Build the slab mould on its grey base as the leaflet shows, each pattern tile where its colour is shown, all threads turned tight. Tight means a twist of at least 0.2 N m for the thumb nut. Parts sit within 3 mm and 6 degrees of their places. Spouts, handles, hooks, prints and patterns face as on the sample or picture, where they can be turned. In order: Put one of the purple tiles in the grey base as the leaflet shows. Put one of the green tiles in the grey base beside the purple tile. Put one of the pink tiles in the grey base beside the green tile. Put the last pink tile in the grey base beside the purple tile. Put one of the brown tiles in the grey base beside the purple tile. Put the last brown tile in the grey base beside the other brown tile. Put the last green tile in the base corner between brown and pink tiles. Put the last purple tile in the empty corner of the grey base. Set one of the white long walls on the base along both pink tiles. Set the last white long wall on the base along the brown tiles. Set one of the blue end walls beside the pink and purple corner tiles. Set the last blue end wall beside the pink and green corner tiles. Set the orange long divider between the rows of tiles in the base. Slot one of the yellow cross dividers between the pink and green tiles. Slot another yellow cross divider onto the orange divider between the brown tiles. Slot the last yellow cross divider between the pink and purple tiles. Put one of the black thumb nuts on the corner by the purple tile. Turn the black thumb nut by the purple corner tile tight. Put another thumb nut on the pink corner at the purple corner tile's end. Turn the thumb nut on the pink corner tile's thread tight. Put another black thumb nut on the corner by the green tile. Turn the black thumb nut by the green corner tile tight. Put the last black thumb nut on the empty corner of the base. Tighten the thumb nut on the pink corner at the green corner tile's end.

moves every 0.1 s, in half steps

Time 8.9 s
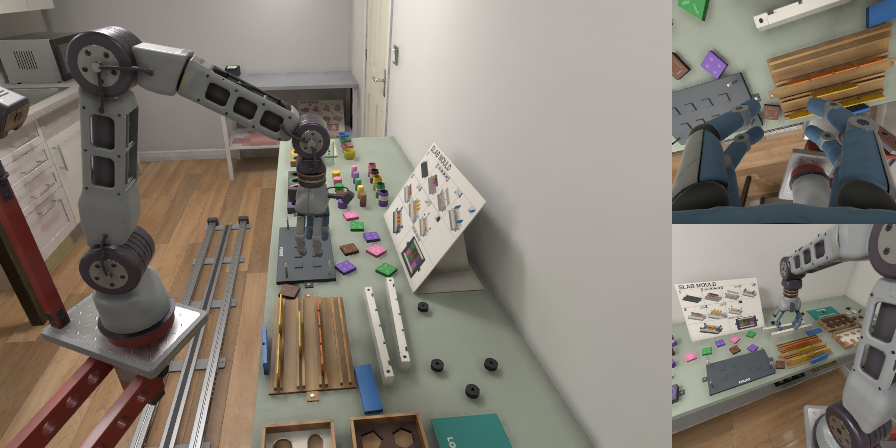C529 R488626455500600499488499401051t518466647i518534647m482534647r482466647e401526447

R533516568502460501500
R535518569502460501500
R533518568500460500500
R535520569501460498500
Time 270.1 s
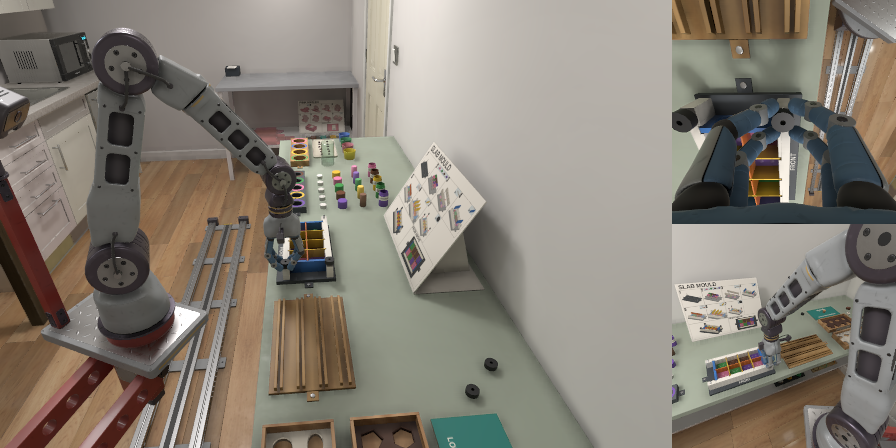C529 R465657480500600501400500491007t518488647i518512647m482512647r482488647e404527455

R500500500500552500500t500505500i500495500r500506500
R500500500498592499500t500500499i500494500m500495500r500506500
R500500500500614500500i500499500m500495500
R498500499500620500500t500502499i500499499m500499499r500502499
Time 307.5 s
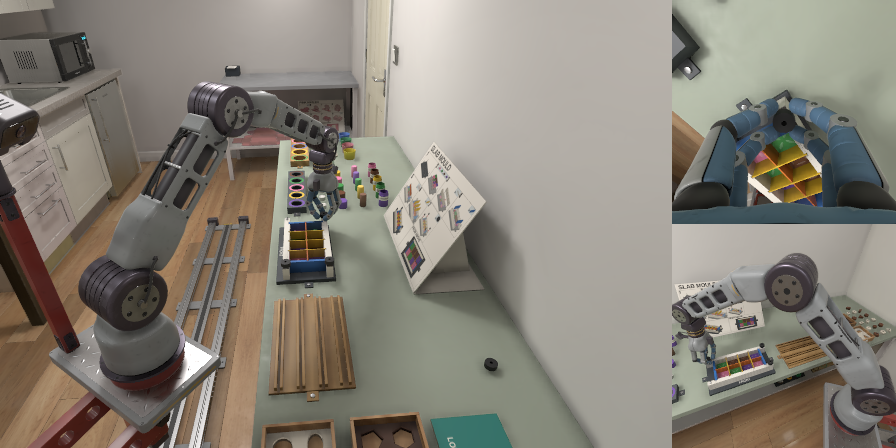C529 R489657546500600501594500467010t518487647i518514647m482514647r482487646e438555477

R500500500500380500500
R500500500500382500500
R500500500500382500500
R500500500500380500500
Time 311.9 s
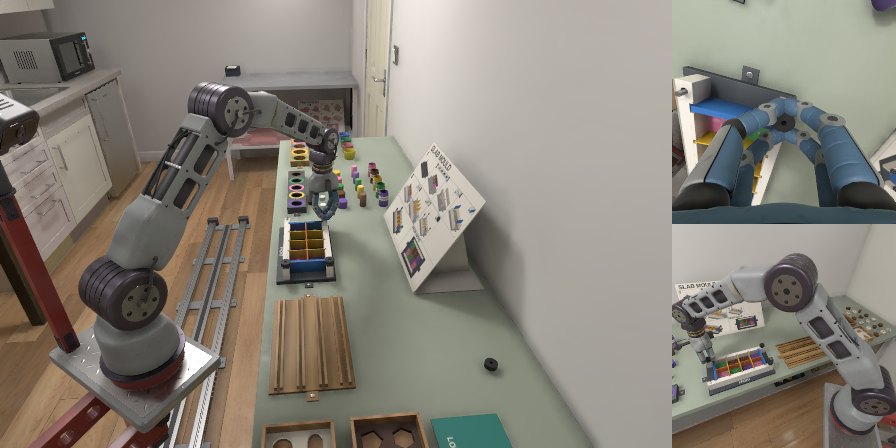C529 R489657546500600500596500528000t519497646i518504646m482504645r482497645e438555477

R500498500500620500500
R500498500500620500500
R500498500500620500500
R500498500500620500500
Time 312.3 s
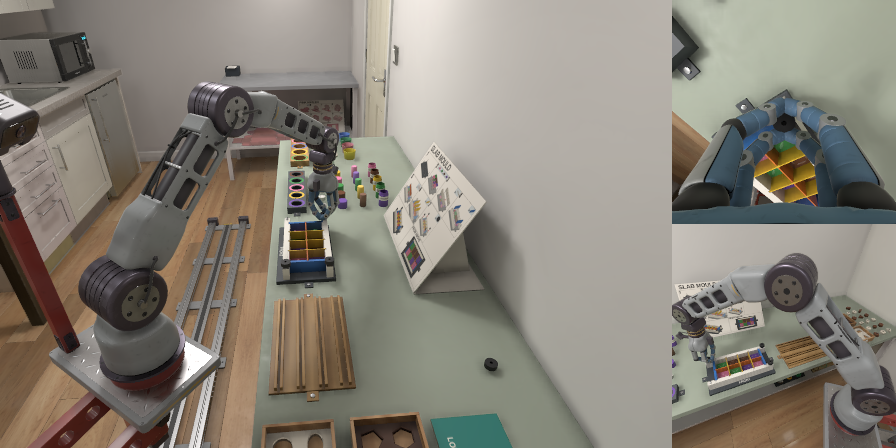C529 R489657546500600501585500447000t519497646i518504646m482504645r482497645e438555477

R500498500500620500500
R500498500500620500500
R500498500500620500500
R500498500500620500500
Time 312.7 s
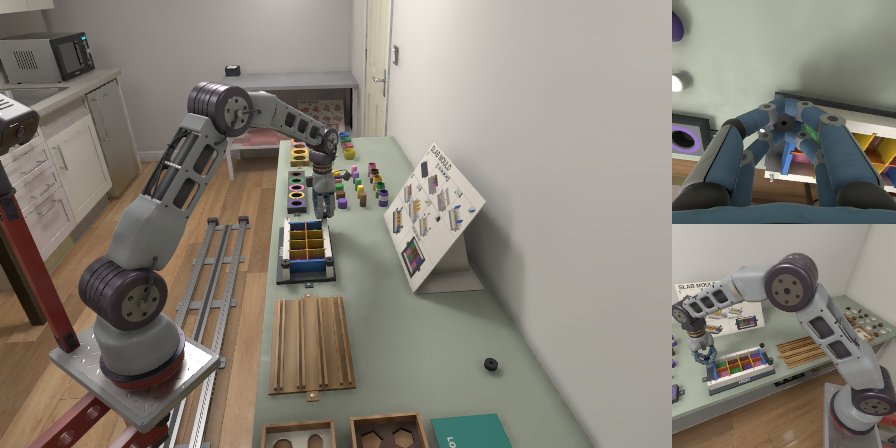C529 R489657546500600501518501402000t519497646i518504646m482503645r482497645e438555477

R500498500500620500500
R500498500500612500500
R500498500500574500500
Rt499516491i500475485m500478487r500521488
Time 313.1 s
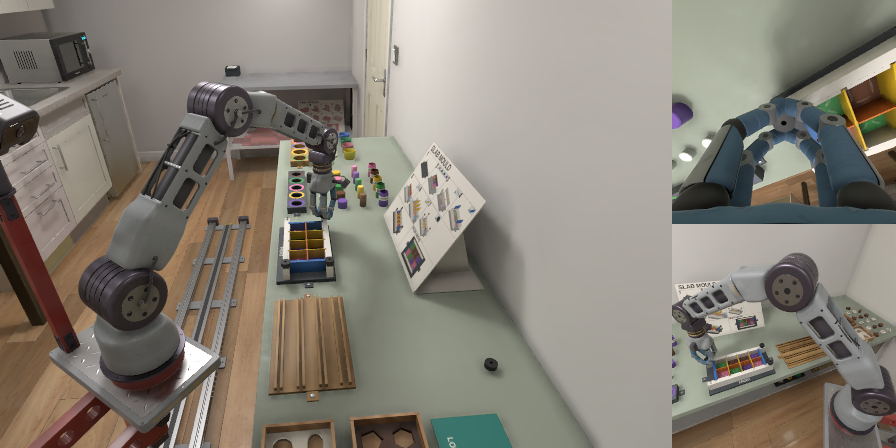C529 R489657546501600501456501410000t519497646i518504646m482503645r482497645e437555477

Rt499513493i500480488m500482490r500517491
R500498500500500500500
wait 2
R500498500500496500500t499511494i500482490m500485492r500514492
R500498500500486500500t499503497i500493495m500494496r500505496
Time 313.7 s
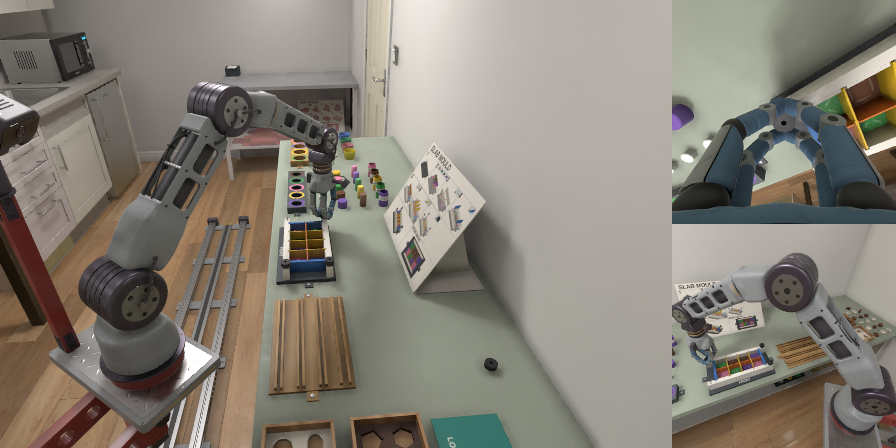C529 R489657546501600501457501410000t519497645i518504646m482503645r482497645e437555477

R500498500500448500500t499493500i500505499m500506500r500494500
R500498500500408500500t499489502i500510501m500510502r500490502
R500496500500386500500t499489502i500510501m500512502r500489502
R500498500500380500500t499491501i500508501m500511502r500491502
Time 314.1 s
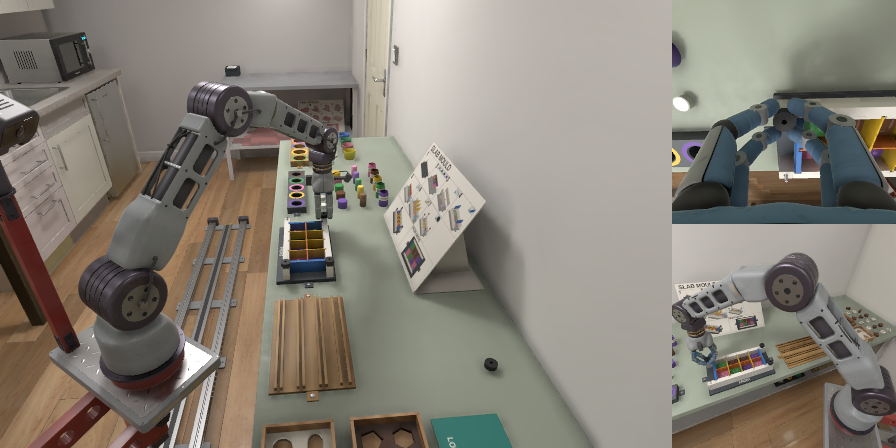C529 R489656546501600501518501402010t518486647i518513646m482513646r482487646e437555477

R500500500500380500500t500498500i500503500m500505501r500497501
R500502500500380500500t500501500i500500501m500500501
R500500500500380500500i500499500m500498500r500502500
R500500500500380500500
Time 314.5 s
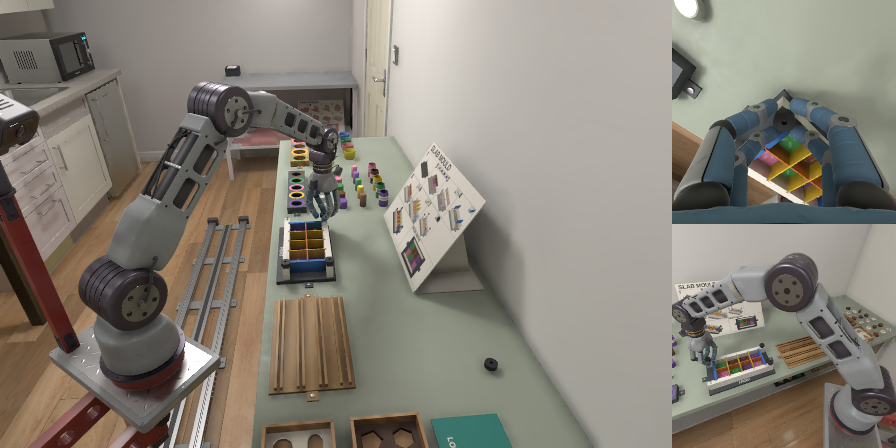C529 R489657546500600501579500439012t518486647i518514647m482515647r482486647e438555477

R500500500500380500500
R500502500500380500500
R500500500500380500500
R500500500500380500500
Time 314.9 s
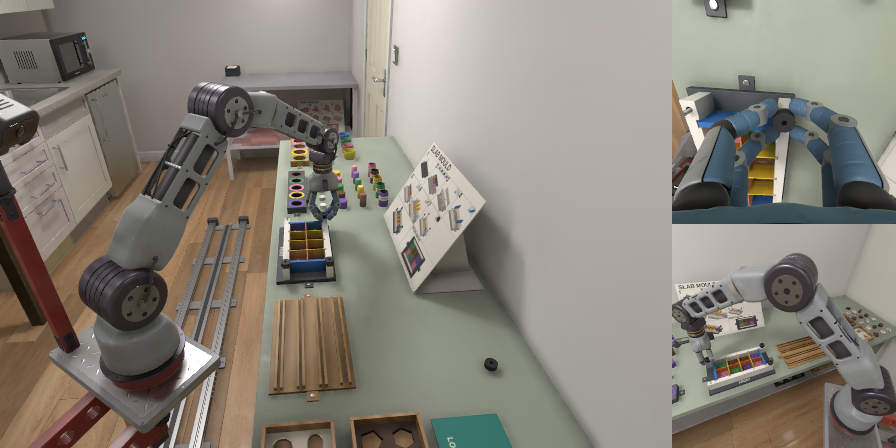C529 R489657546500600501596500528011t518486647i518514647m482514647r482487647e438555477

R500500500500380500500
R500500500500382500500
R500500500500382500500
R500500500500380500500
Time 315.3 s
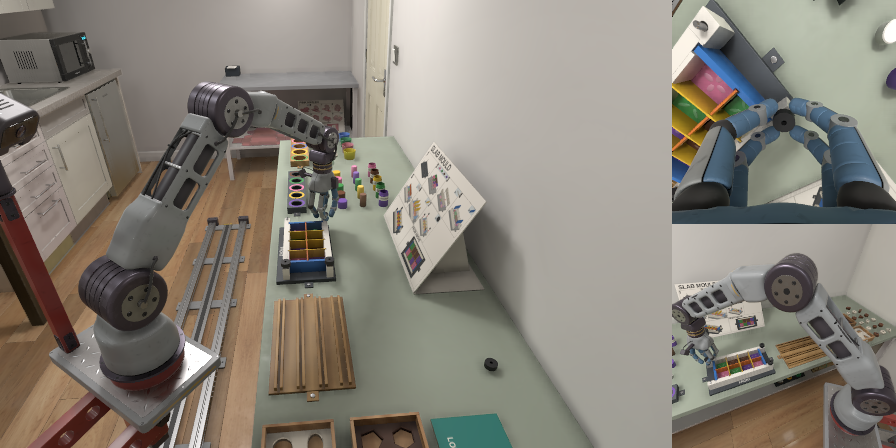C529 R489657546500600500544500590011t518486647i518514647m482514647r482487647e438555477

R500500500500380500500
R500500500500380500500
R500500500500380500500
R500500500500380500500
